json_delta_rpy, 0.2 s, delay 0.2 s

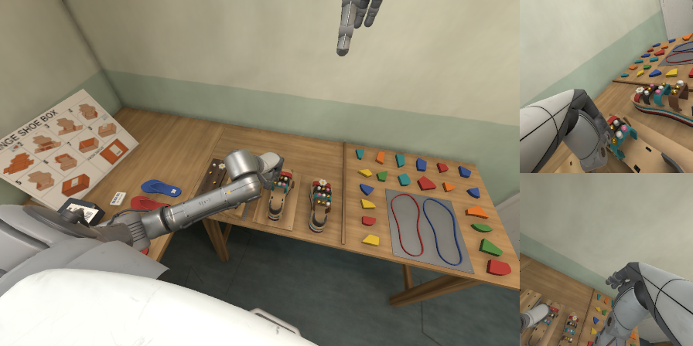R 548 70 622, 0 0 -100, 100 0 0, 104, tips 9 -10 133, 25 112 135, 7 113 135, -11 113 131. L 593 176 113, 14 -13 -98, -96 23 -17, 0, tips 22 -48 87, 19 -49 134, 6 -47 80, -11 -43 71. Base. Head 24 52. Camera 127 33 761, 56 25 -79, 41 -91 0

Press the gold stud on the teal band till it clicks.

{"right": {"position": {"x": 0.3, "y": -0.4, "z": -0.1}}, "left": {"position": {"x": -1.9, "y": 0.1, "z": -12.8}}}
